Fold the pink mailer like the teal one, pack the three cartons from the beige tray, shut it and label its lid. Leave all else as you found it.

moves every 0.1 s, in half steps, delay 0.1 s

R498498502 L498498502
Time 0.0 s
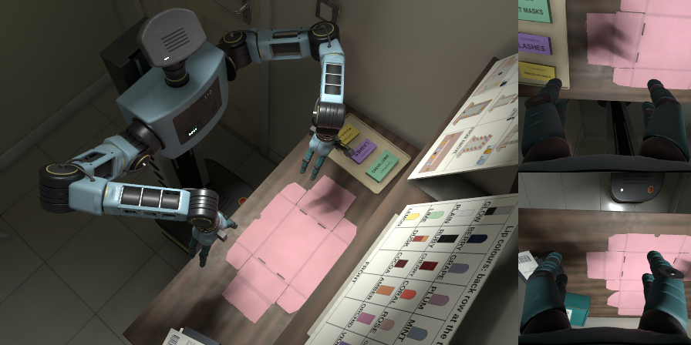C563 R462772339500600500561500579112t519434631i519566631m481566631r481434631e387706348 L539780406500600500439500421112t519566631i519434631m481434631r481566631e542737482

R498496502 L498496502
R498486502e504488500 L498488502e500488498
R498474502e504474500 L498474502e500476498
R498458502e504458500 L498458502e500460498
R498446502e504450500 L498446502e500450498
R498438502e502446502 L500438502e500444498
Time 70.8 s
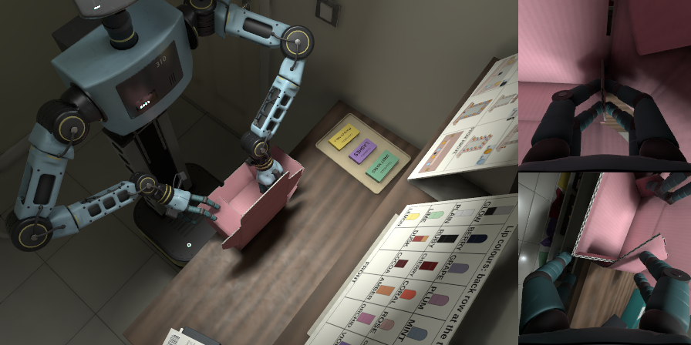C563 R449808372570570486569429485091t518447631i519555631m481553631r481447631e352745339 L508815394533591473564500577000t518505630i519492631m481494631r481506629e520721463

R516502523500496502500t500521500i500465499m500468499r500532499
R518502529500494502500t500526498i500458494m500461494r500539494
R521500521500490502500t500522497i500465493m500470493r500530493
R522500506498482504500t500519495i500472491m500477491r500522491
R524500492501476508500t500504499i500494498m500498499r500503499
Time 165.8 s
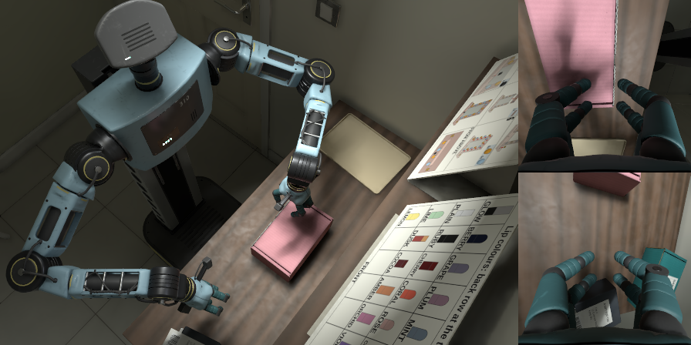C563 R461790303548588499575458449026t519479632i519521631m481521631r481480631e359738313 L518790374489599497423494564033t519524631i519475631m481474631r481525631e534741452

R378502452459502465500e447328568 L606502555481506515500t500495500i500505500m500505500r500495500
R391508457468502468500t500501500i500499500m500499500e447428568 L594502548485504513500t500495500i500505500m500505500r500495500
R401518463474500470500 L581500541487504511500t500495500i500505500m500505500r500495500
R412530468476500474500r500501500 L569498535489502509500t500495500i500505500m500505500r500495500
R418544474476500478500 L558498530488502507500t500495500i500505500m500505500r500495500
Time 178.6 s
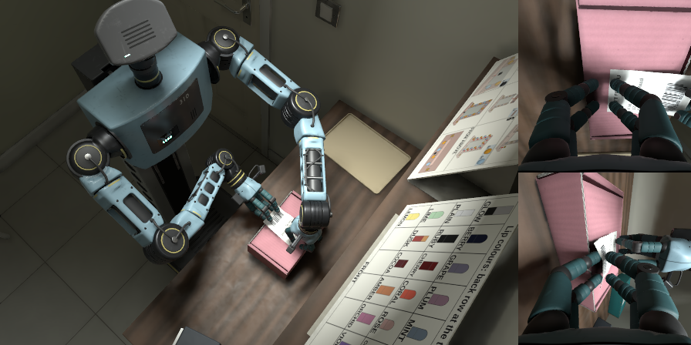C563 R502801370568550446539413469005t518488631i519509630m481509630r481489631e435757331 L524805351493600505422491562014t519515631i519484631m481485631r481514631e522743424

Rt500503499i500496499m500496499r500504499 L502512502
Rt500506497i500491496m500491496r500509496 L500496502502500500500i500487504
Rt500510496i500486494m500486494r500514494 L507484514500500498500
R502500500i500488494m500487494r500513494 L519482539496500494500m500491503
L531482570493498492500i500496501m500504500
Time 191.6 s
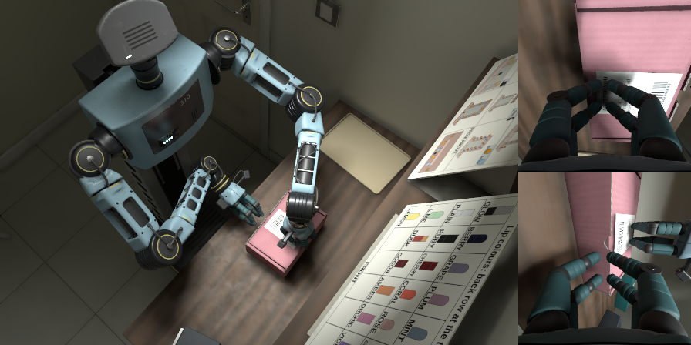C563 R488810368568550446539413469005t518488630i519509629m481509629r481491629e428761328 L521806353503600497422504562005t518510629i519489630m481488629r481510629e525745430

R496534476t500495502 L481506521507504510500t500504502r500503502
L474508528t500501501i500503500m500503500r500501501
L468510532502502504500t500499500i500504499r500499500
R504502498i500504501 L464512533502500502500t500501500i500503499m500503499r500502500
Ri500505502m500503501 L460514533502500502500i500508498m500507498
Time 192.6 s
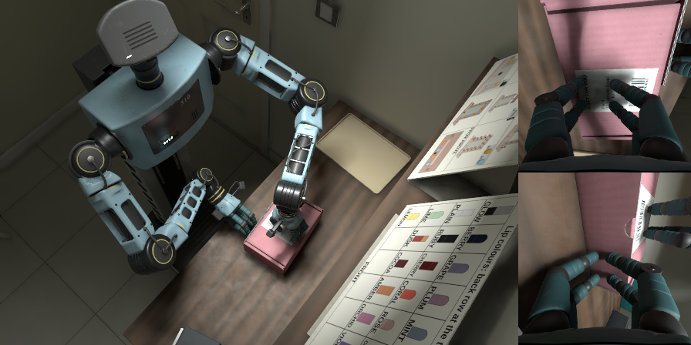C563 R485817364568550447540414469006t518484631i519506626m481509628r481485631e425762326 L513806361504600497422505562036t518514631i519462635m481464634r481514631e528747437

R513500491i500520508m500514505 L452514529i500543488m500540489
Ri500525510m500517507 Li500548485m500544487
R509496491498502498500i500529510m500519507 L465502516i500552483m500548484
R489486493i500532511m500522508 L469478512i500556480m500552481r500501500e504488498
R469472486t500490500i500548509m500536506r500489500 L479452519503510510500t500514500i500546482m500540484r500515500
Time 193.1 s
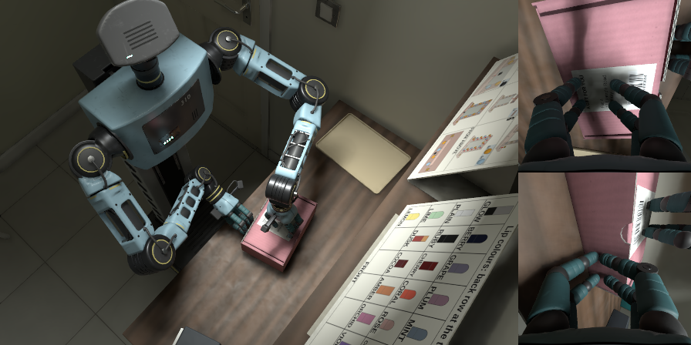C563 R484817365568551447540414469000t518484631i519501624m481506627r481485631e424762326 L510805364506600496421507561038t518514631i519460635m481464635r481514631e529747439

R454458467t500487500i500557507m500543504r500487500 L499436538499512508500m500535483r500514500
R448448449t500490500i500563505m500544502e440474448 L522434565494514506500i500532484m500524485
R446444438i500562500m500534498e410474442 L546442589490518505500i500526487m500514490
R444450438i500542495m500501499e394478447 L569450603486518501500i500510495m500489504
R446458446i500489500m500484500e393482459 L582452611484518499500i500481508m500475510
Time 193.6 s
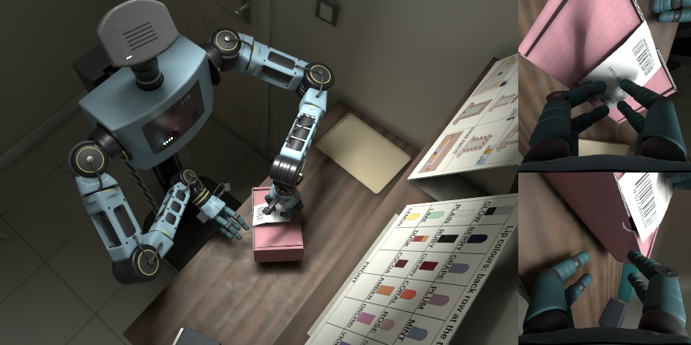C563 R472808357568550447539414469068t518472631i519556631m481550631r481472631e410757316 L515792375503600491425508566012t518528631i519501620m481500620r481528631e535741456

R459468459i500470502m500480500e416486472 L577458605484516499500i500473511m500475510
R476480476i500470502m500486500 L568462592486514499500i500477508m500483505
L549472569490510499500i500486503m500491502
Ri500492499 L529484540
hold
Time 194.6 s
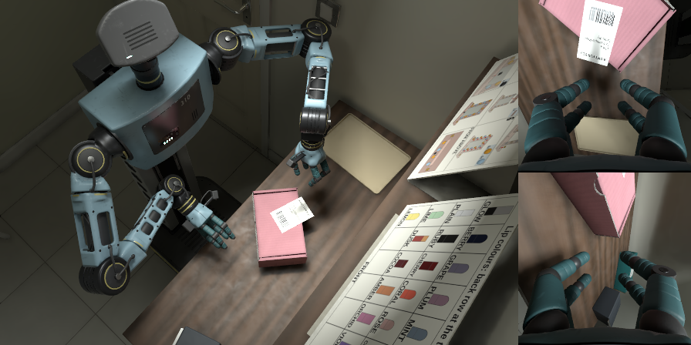C563 R466803350568550446539413469040t518472631i519528631m481528631r481472631e399755312 L530784395502598480433516572040t518528631i519472631m481473631r481528631e533734482

R561468478510478533500t500505500i500495500m500494500r500505500 L519514489472550500500i500504500m500504500r500495500
R586460472513466549500t500505500i500495500m500494500r500505500 L529518482460570501500t500496500i500504500m500504500r500496500
R599462477518458561500t500505500i500495500m500494500r500505500e536406473 L535522480454582501500t500496500i500504500m500504500
R603472487523452567500t500505500i500495500m500494500r500505500e559406484 L537524477450588501500t500498500r500497500
R602484497525450572500t500505500i500495500m500494500r500505500 L539526477450588501500t500492497i500513496m500513496r500486496
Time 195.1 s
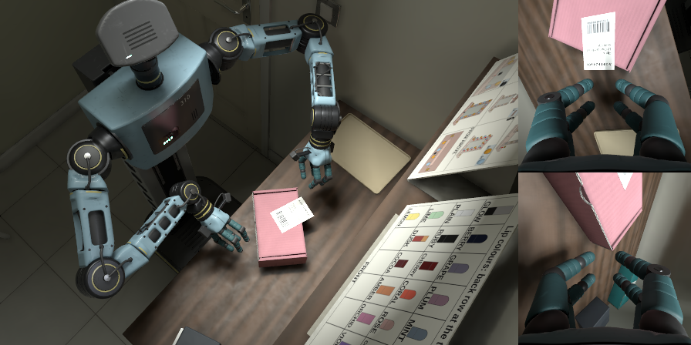C563 R479798345560569460565429473025t518480631i519521631m481520631r481479631e402743308 L534787391490592463462531587027t518521631i519478631m481478631r481521631e531735488

R600492503527448574500t500505500i500495500m500494500r500505500 L537526477448588500500t500498499i500503499m500503499r500497499
R599498505527448574500t500505500i500496500m500494500r500505500 L530528476448590500500t500493498i500510497m500510497r500490497
R599504509527448574500t500505500i500496500m500494500r500505500 L522530476448590500500t500503502i500495502m500495502r500506502
R583518510522454563500t500505500i500496500m500494500r500505500 L510536475448590500500t500504502
R553538510517468541500t500505500i500496500m500494500r500505500 L496542476448590500500e505552401
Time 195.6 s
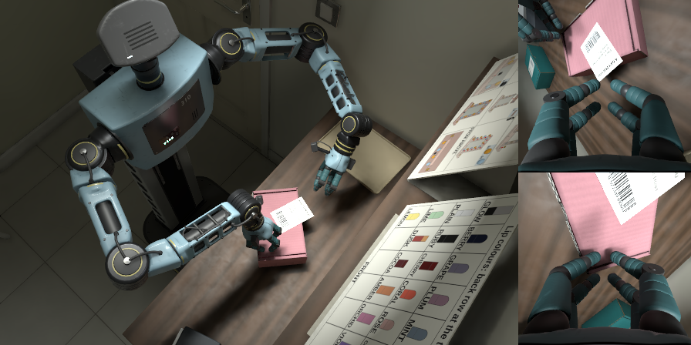C563 R500798346522597491597478496011t518488631i519515631m481511631r481486631e423731312 L541793386458575448518563576013t518515629i519486629m481487629r481513629e531742483

R522550504509484519500t500505500i500496500m500495499r500505500 L485544479452584499500
R502546500t500505500i500496500r500505500 L477540482460572499500
R494530498500498500500i500496500m500498500r500505500 L477528486470554500500
Ri500495500r500505500 L483516493482532499500
Ri500495500
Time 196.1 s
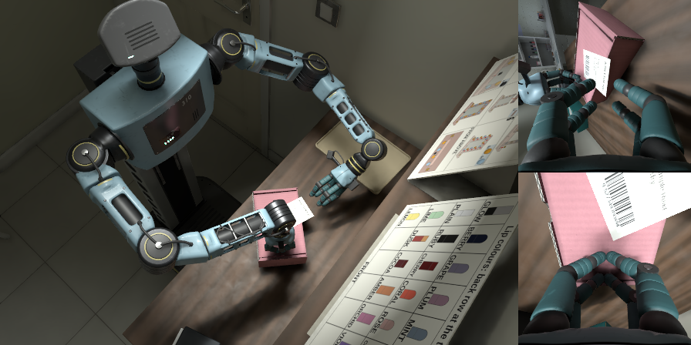C563 R507806347504600501599496509000t518495631i519509631m481506632r481493631e435735320 L538801382428557460550582529024t518520631i519480631m481481631r481519631e531752462

Rt500504498i500494498m500493497r500506497 L498502502
R498506500t500512494i500483491m500481490r500518491
Rt500519489i500473483m500472482r500527482
Rt500523485i500467476m500465474r500534475 L492502497
Rm500466475 L481512489
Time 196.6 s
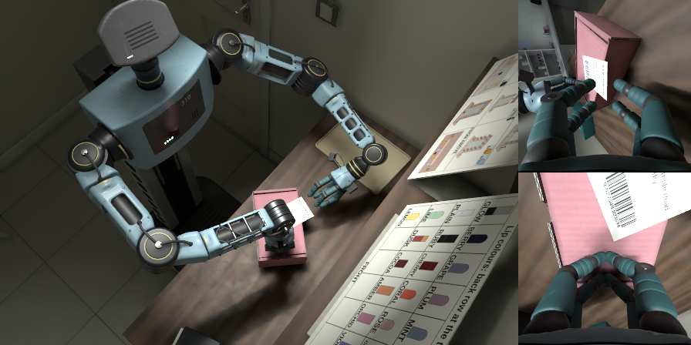C563 R507806347504600500599496509000t518497630i519507631m481505631r481495631e435735321 L538802382427557461551582525024t518520631i519480631m481481631r481519631e530753461

Rr500533476 L469522484
L460528479
L460528479
L467522482
L477514490
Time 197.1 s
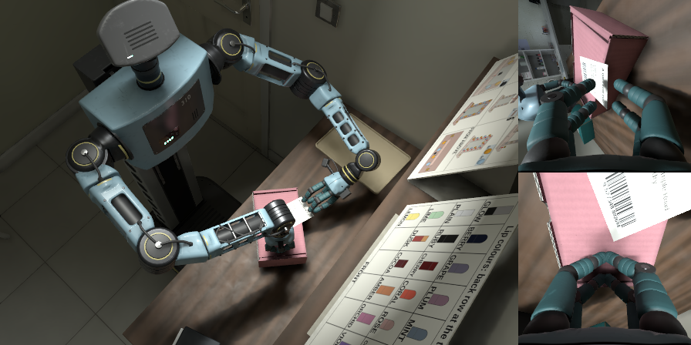C563 R508806347504600500599496509000t518497630i519507631m481504631r481495631e435735321 L532806379427557461551582525024t518520631i519480631m481481631r481519631e529755460

Rt500517490i500474483m500473482r500527482 L488506495
Rt500510494i500483490m500482489r500518489 Lt500495500i500504500m500504500r500495500
Rt500504498i500493496m500492496r500508496
Rt500500499i500499498m500497498r500502498 Lt500495500i500504500m500504500r500495500
Rt500500499m500498498 Lt500495500i500504500m500504500r500495500
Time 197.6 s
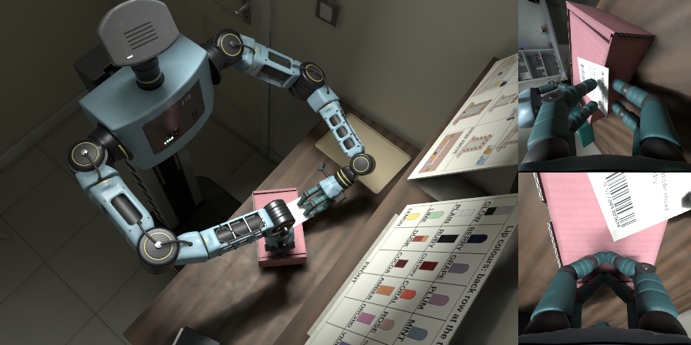C563 R507806347504600500599496509000t518496630i519508631m481505631r481494631e435735321 L530809377428557461551582525016t518516631i519483631m481484631r481516631e529756460

Rr500502498 Lt500495500i500504500m500504500r500495500
Rt500504498i500493497m500493496r500507496 Lt500495500i500504500m500504500r500495500
Rt500513493i500480489m500479488r500520488 Lt500495500i500504500m500504500r500495500
Rt500521487i500469479m500469478r500531478 Lt500495500i500504500m500504500r500495500
Rt500521487i500469478m500468477r500532478 Lt500495500i500504500m500504500r500495500
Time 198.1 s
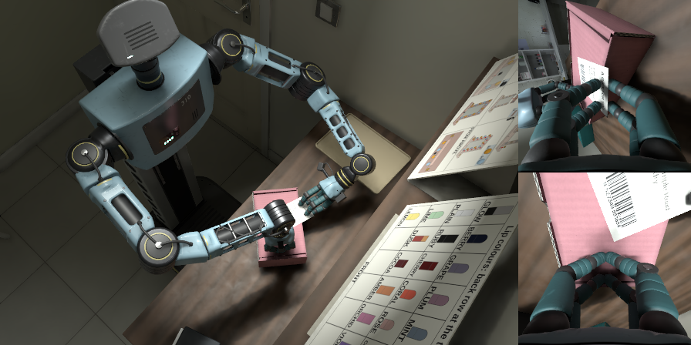C563 R507806347504600500599496510000t518496629i519507630m481505630r481494629e435735321 L530809377428557461551582525005t518509631i519488631m481488631r481510631e529756460

Ri500469479 Li500504500m500500501r500496500
Lt500497498i500503498m500504498r500496498
Rm500468477r500532478 Lt500494496i500510495m500511495r500491495
Rt500521488 Lt500490494i500515492m500517491r500486492
Ri500468479m500467477r500532478 Li500516493
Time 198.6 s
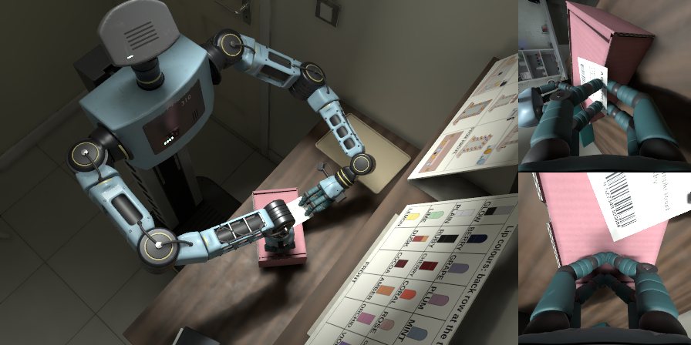C563 R507806347504600500599496510000t518497629i519507629m481504630r481495629e435735321 L530808377427557461551582525000t518505630i519491630m481491631r481505630e529756460

Rt500518489i500471481m500470479r500529480 L496494500t500492496i500515493
Rt500512493i500479488m500478487r500521487 L494484498500500502500m500515493
Rt500506497i500489494m500487493r500512494 L492468497
Rt500499500i500499499m500498499r500502499 L488456495498500504500
Rt500499500i500499499m500498499r500501499 L483446493496500506500e509484507
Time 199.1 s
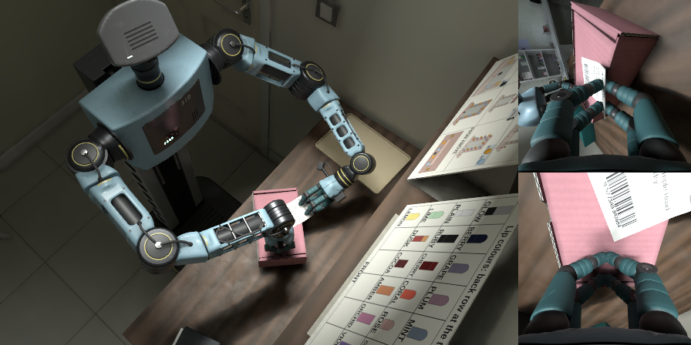C563 R507806347504600500599496510000t518496630i519508630m481505630r481494630e435735321 L529805377427556461550583525000t518504629i519492630m481492630r481504629e529755461

Ri500499499m500498499 L479442491495500508500
Rt500504498i500494497m500493497r500507497 L475438490495500510500
Rt500513493i500480489m500480488r500520488 L477436490493500513500
Rt500520488i500470480m500469478r500531479 L479438487493506513500
Rt500520488i500469479m500468477r500532478 L474450478493520513500
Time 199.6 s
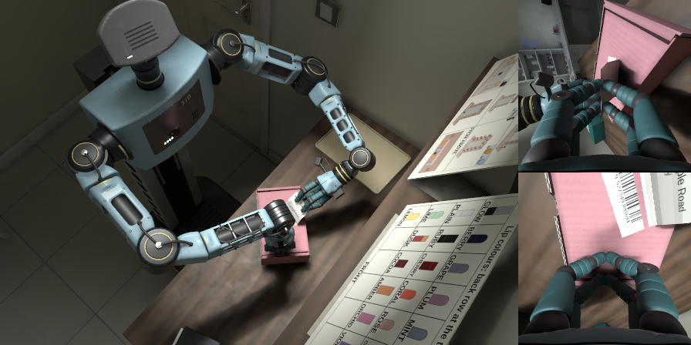C563 R507806347504600500599496510000t518497629i519507629m481505630r481494629e435735321 L525793374423550459545587522000t518503629i519492630m481492630r481503629e530753463

Rt500520488 L466468466497536508500
Ri500469479m500468477 L459484455498550504500
Rt500520488 L457494453500552502500
L461498459500546500500
Rr500532478 L470498470500534500500t500494498m500515492r500490495
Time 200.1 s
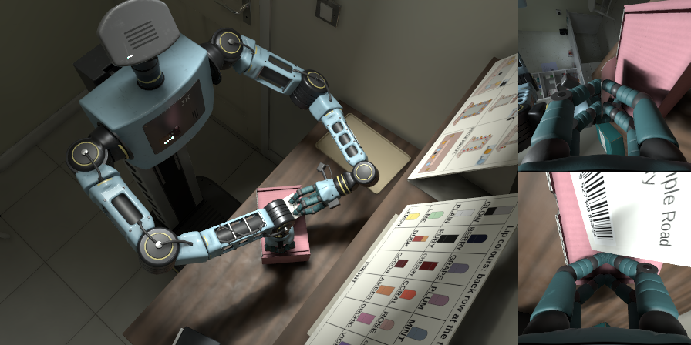C563 R507807347504600500599496509000t518497629i519507629m481504629r481495629e435735321 L519788368413545479544589509000t518503629i519492630m481492630r481503629e529752446

Rt500518489i500471481m500470479r500529480 L481496485500520498500
Rt500512493i500480488m500478487r500521487
Rt500506497i500489495m500487494r500511494
Rt500499500i500499499m500498499r500501499 L498500502
Rt500499500i500500499r500501499
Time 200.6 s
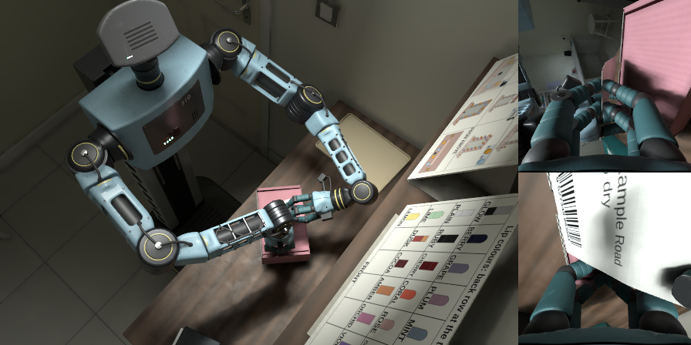C563 R507806347504600500599496509000t518496629i519507630m481505630r481494630e435735321 L515787365411545493545589502000t518503630i519492630m481492630r481504629e525750434

Ri500499499m500498499
Rm500498499r500502499
Rt500497501i500503501m500503501r500497501 L498502504
R498504500t500499502i500501502m500502502r500499502 L501508510500504500500
R498506500m500501501r500500501 L505518514
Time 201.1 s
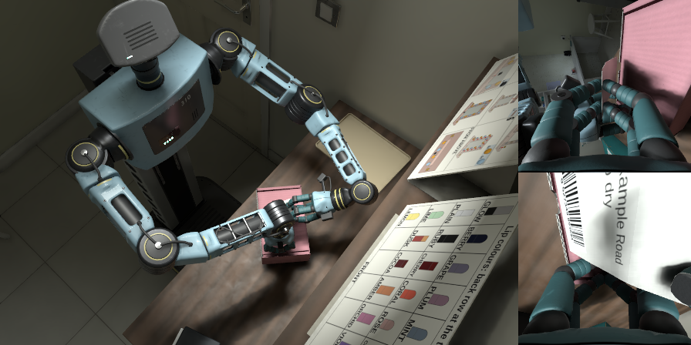C563 R507806347504600500599496509000t518494630i519510630m481506630r481492630e435735321 L515788365411545492545589502000t518503630i519492630m481492630r481504629e525750434

Ri500499501m500500501r500501501 L509530513500506498500
Ri500497500m500499500r500502500 L513538509502504494500
Rt500501500i500496500 L516542505501502492500i500515492
Rr500503500 L518540503501500490500
Rt501503499i500495498m500495498r500505498 L516538503501500488500
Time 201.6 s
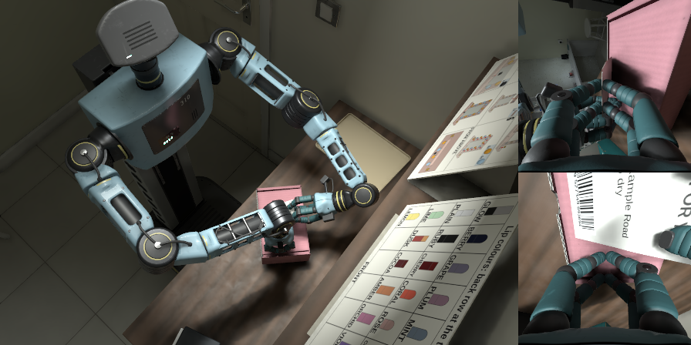C563 R507806347504600500599496509000t518494631i519509631m481507631r481492631e435735321 L518795367412547495547588501000t518503630i519492630m481492630r481504629e523750431

Rt501512494i500481490m500482490r500518490 L514532503501500486500
Rt500520488i500470480m500470480r500530480 L510524501501500486500
R496496502t500522486i500467477m500468477r500532477 L508516501499500488500
R492472505t500521487i500468478
R488456525t500520487 L500502502500500496500
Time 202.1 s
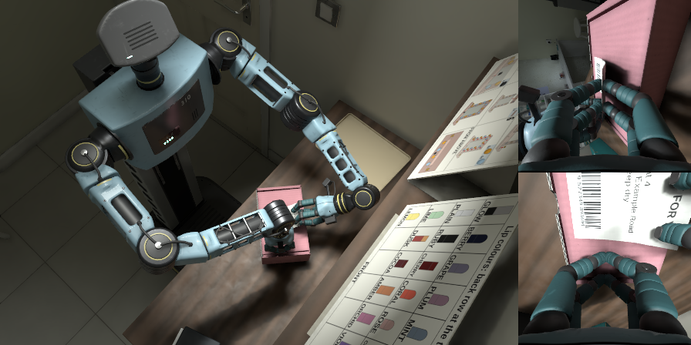C563 R507806347504600500599496509000t519497630i519507630m481504630r481495630e435735321 L521801367417555495555584501000t518503630i519492630m481492630r481504629e522750428

R478458564
R473478596500502500500
R471500608e526502522
R478518590
R486532553
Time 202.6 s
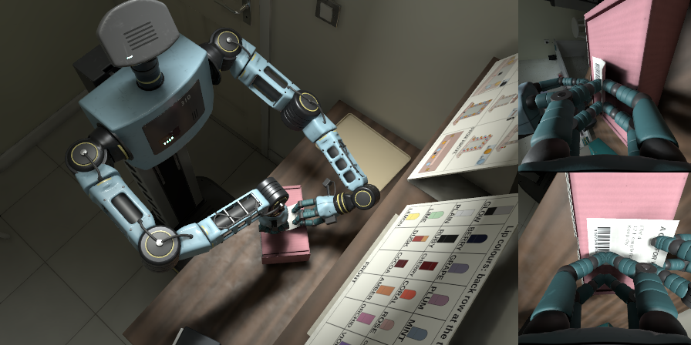C563 R503801362504600500600496509000t519497629i519507630m481504630r481495630e436733321 L521801367417556496556583501000t518503630i519492630m481492630r481504629e522750428

R492538523t500515491i500475484m500475484r500525484 Lm500516492r500490496
R494534504t500509495i500484491m500484491r500516491
R496522500t500502499i500494497m500494497r500506497
R498512500t500499500i500500499m500500499r500501499
Rt500507496i500488493m500488493r500512493
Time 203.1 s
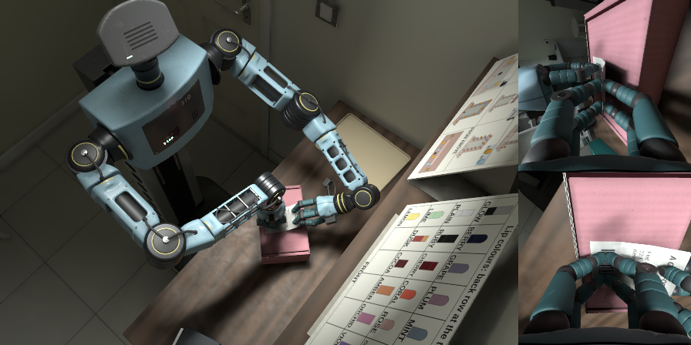C563 R502806367504600500600496508000t519496630i519507630m481505630r481494630e438736324 L521801367417556495556583501000t518504630i519492630m481493630r481504630e522750428

Rt500515491i500476485m500476484r500524485
Rt500520487i500469479m500469478r500531478
Rr500530479
hold
Rt500519489
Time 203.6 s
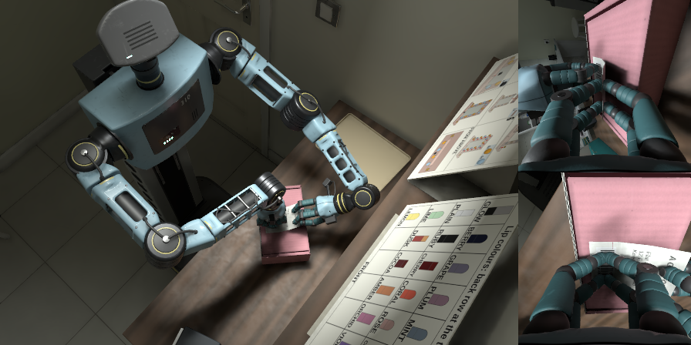C563 R502807367504600500600496508000t519497628i519506629m481504629r481494629e438736324 L521801367417556495556583501000t518504630i519492630m481493630r481504630e522750428

Rr500530480 Lt500489494i500523486m500522486r500482490
R498512498t500520489i500469480m500469479r500531480 Lt500483490i500531478m500531478r500473482
R498514498 Lt500490495i500519489m500519489r500484491
Rt500520488r500531479 Lt500499500i500501500m500501500r500499500
R498514498500500502500i500469479 Lt500503500i500497500m500497500r500503500
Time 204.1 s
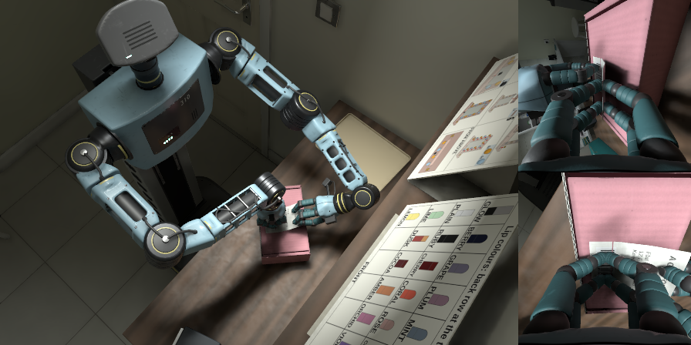C563 R502807367505600500600495508000t519497629i519506629m481504629r481495629e438736324 L521801367417556495556583501000t518503630i519492630m481493630r481504630e522750428

Lt500505500i500496500m500496500r500505500
Lt500512500i500490500m500490500r500511500
Lt500518501i500488501m500488501r500518501
Lt500518501i500491501r500518501
Lt500514500r500515500
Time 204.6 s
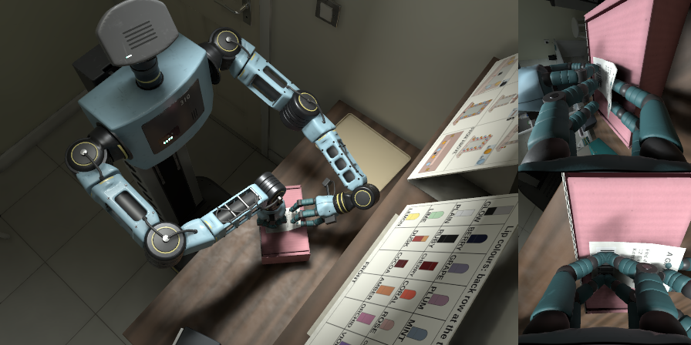C563 R502807367504600500600496508000t519497629i519506629m481504629r481495629e438736324 L521801367417556495556583501021t518519630i519482631m481482631r481518630e522750428

Lr500510500
Lt500505500i500502500m500502500r500504500
Lt500492499i500514496m500515496r500485497
Lt500482495i500527488m500527488r500470489
Lt500476491i500532482m500532482r500464483
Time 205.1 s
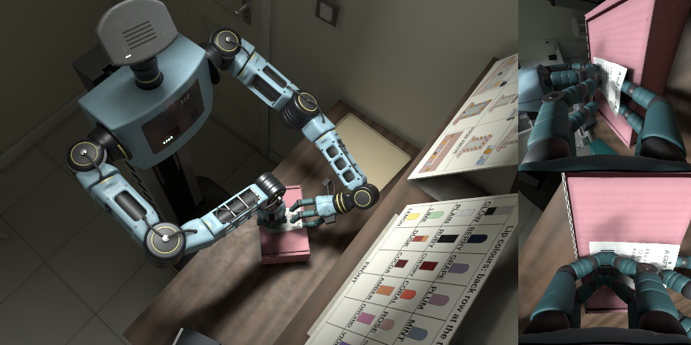C563 R502807367504600500600496508000t519497629i519506629m481504629r481495629e438736324 L521801367417556495556583501020t518522630i519487629m481487629r481520630e522750428

Lt500487495i500517490m500517490r500480491
Lt500496500i500504500m500507498r500490497
Lt500500502i500499503m500502501r500496500
Lt500503503i500496504m500499502r500500502
Lt500504503i500495503m500497502r500503502
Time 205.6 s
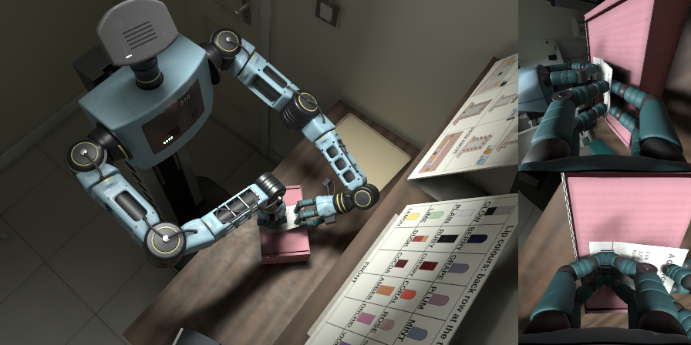C563 R502807367504600500600496508000t519497629i519506629m481504629r481495629e438736324 L521801367417556496556583501000t518512628i519498626m481497626r481510628e522750428

Lt500505502i500493503m500496502r500504502
Li500493502m500494502r500504501
Lt500504501i500494502m500494502r500504501
Li500495502m500495502r500504501
Lm500496501
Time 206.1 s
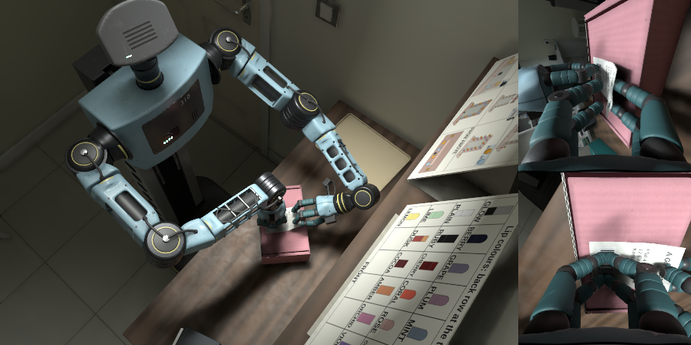C563 R502807367504600500600496508000t519497629i519506629m481504629r481495629e438736324 L521801367417556496556583501012t518518630i519490629m481490629r481515630e522750428

Lt500501500i500497501m500497501
Lt500501500r500502500
L502498502500500498500
L506498502500500496500i500498500
L508498501502500494500m500499500
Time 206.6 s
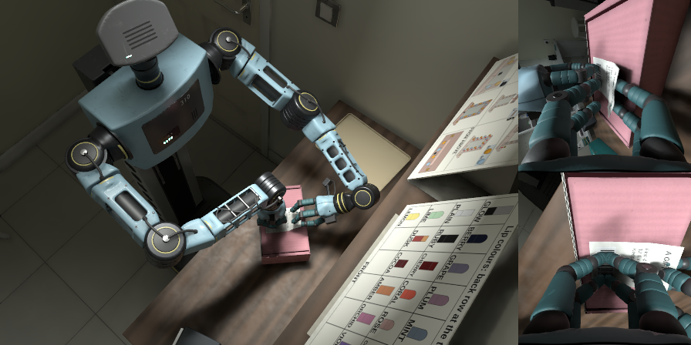C563 R502807367504600500600496508000t519497629i519506629m481504629r481495629e438736324 L522801367418556495556583501017t518520631i519486630m481487630r481518631e522750428

L510498501502500494500
L512496501501500492500r500501500
L514496501499500492500
L518494503499500490500
L520494503499500488500t500501500
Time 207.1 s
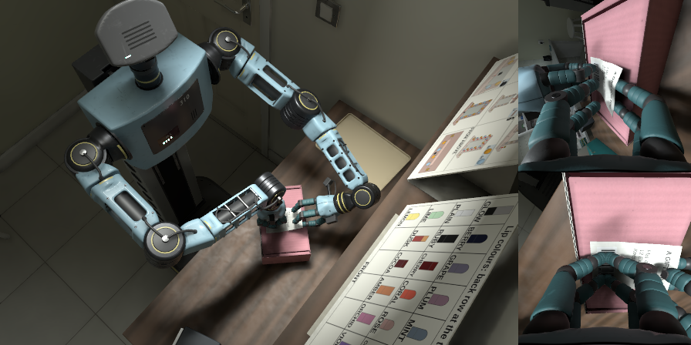C563 R502807367505600500600495508000t519497629i519506629m481504629r481495629e438736324 L523801367420560496560580501018t518520631i519485630m481486630r481519631e523749429

L522492502501498488500
R494514500 L518492503501500488500
L514494503
Rm500469478
hold
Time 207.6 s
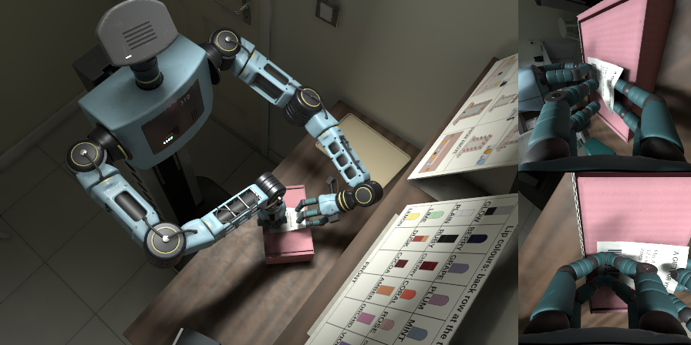C563 R502807367505600500600495508000t519497629i519506629m481504630r481495629e439736324 L525801367424565497565576502019t518520631i519485630m481486630r481519631e524748430

Lt500501500i500493501m500492501r500503500
Lr500504500
hold
Lr500502500
L500498500i500499500r500500499
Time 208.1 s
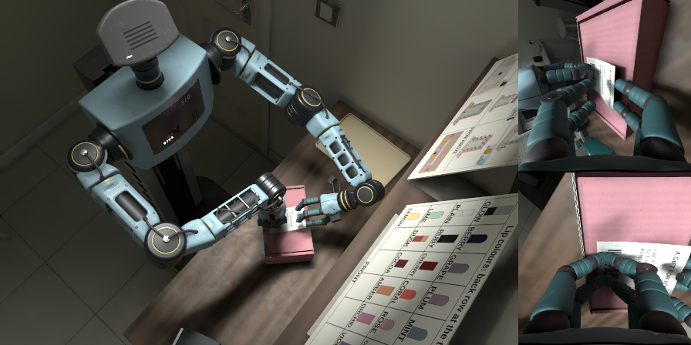C563 R502807367504600500600496508000t519497629i519506629m481504629r481495629e438736324 L527800367424565496565576502026t518521631i519479631m481479631r481522631e525747430

L504498502500498496500r500499500
L510496501500498494500
L512496501499500492500
L512496501501500492500e504484494
L512498501501500492500
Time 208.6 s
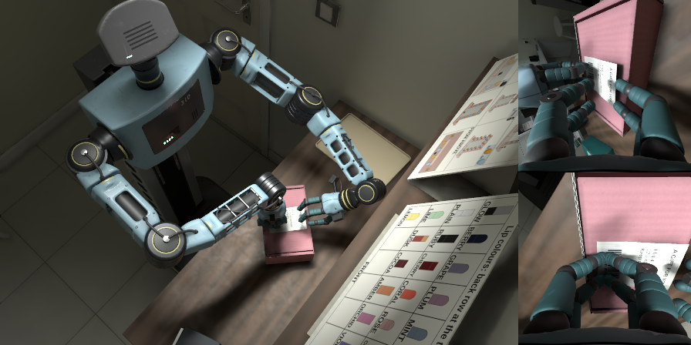C563 R502807367504600500600496508000t519497629i519506629m481504629r481495629e438736324 L529800367427568496568574502027t518521631i519479631m481479631r481521631e525747431

L510498501
L506498504500500496500
L502498502
hold
hold
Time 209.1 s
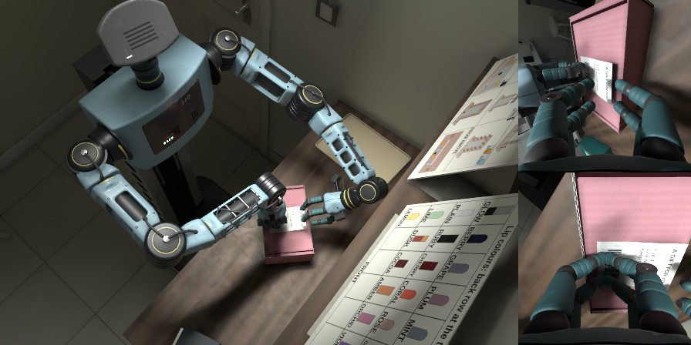C563 R502807367504600500600496508000t519497629i519506629m481504629r481495629e438736324 L531800368429570496570571502027t518521631i519479631m481479631r481521631e526745431

hold
L492492505501498488500t500495500i500506500m500505500r500494500
L486486507502496478500
L470488508502496466500t500495500i500506500m500505500r500494500
L456496505501498462500t500495500i500506500m500505500r500494500
L456514503502500468500t500495500i500506500m500505500r500494500
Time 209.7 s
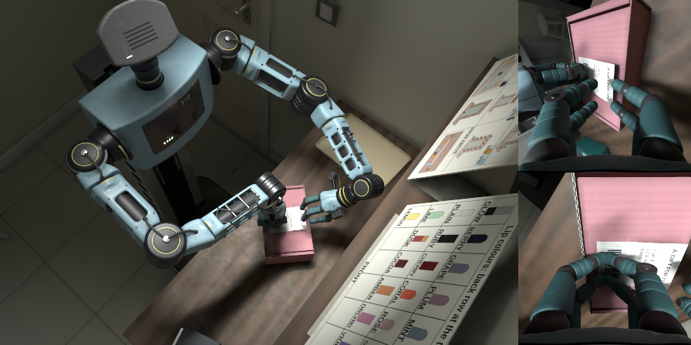C563 R502807367504600500600496508000t519497629i519506629m481504629r481495629e438736324 L529799368437578496577563504017t518517631i519484631m481483631r481516631e529744438

L468526500501500480500t500495500i500506500m500505500r500494500
L482532499t500495500i500506500m500505500r500494500
L492532499t500495500i500506500m500505500r500494500
L498526500500500498500t500495500i500505500m500505500r500495500
L500518500t500495500m500506500
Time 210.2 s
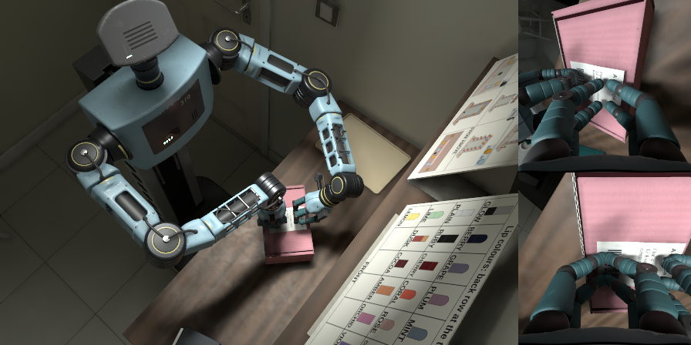C563 R502807367504600500600496508000t519497629i519506629m481504629r481495629e438736324 L523804368449586496586551505000t518508631i519493631m481491631r481507632e531746443

L498510500t500497499i500506498m500505498r500495498
L496508500t500489494i500520489m500518490r500482490
R496508500 Lt500482489i500531480m500529481r500472481
R496502500 Lt500478486i500536473m500534475r500467475
R496496500 Li500536474m500534476
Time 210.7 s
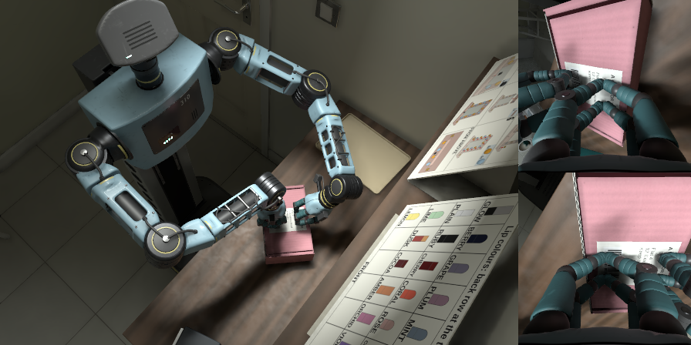C563 R502807367504600500600496508000t519497629i519506629m481504629r481495629e438736324 L524806368450587496587550505000t518504630i519494632m481493631r481503630e531746443

R496490500 Lr500468476
R496476500
R498464500
R498470500
hold
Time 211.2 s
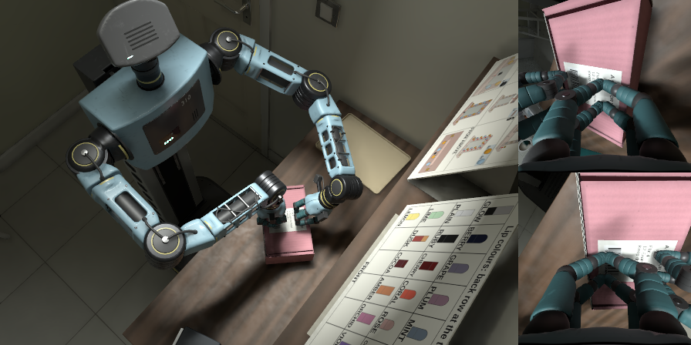C563 R502803367504600500600496508000t519497629i519506630m481504630r481495630e438734323 L524806368450587496587550505000t518503629i519494632m481493631r481503630e531746444

hold
Rt500517490i500472482m500472481r500528482
Rt500511494i500481489m500481488r500519489
Rt500505498i500490495m500490495r500510495 L496502500
Rt500498500i500500499m500500499r500501499 L496506500
Rr500500499 L496510500
Rt500499500i500499499
hold
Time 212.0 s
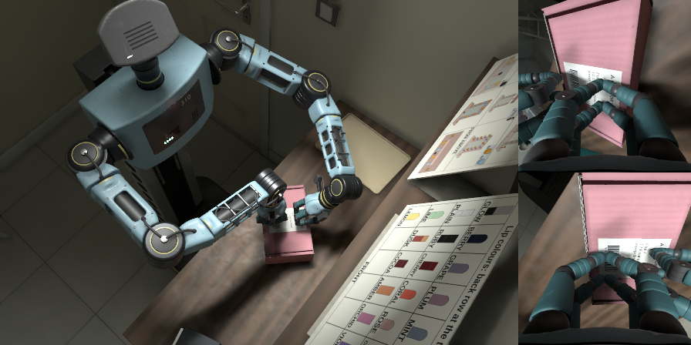C563 R502802367504600500600496508000t519494630i519508629m481506630r481493630e438734323 L524806368450587496586550505000t518503629i519494632m481493631r481502630e530746443

Rt500509496i500487494m500486493r500514493 L496502500
Rt500517490i500475484m500475483r500525484 L496496500r500469477
Rt500517489i500474482m500474481r500526482 L496488500
Rt500510494i500483490m500483489r500517489 L496480500
Rt500503498i500493496m500493496r500508496 L496468502
R496498500t500497501i500502500m500502500r500498500 L498464502
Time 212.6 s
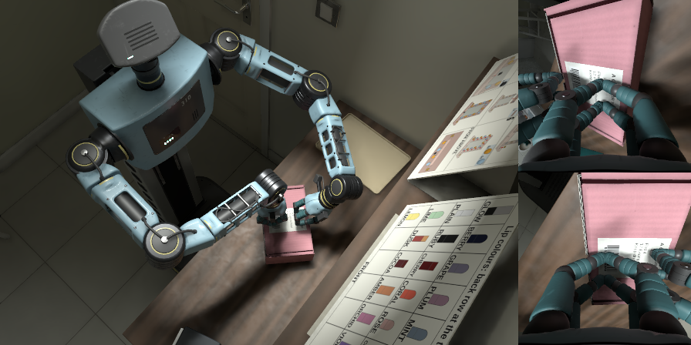C563 R502802367503600500600497508000t519496628i519506628m481504629r481494629e438734323 L524805368450587496586550505000t518503629i519494632m481493631r481503630e531746444

Ri500502501 L498470502
Ri500502501m500501500
Rt500503499i500495498m500495498r500505498
Rt500513493i500481489m500482489r500518489 Lt501483489i500532477m500530479r500472479
Rt500520488i500471480m500472480r500528480 Lt501489493i500524485m500522486r500480487
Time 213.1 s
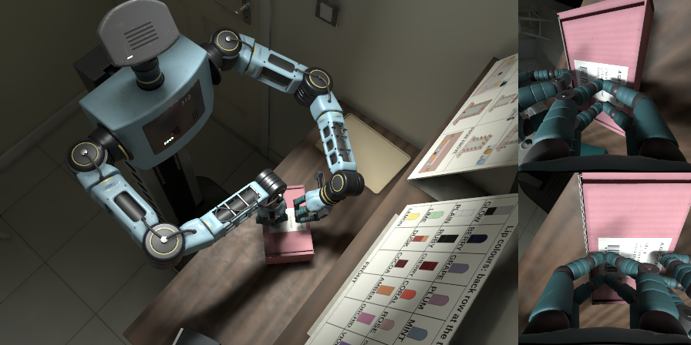C563 R502802367503600500600497508000t519495628i519506628m481505628r481494628e438734323 L524800368450587496586550505000t518503629i519494632m481493631r481503630e531744444

Rt500513492i500480487m500480487r500520487 Lt500495497i500515492m500512493r500489493
Rt500506497i500489494m500490494r500510494 Lt500501500i500504497m500503498r500499498
Rt500499501i500499500m500499500r500501500 L498498500i500504498m500502499
Rt500497501i500504501m500504501r500496501 L512482501t500500499i500504498r500498499
Rt500497501m500503501r500497501 L530460504502500498500i500504498m500503498e505472492
Rt500500499i500499499m500499499r500501499 L549438517502492494500t500504500i500499499m500498499r500502500
Rt500511495i500484492m500484492r500516492 L562428532501484490500t500514502i500487501m500487501r500514501
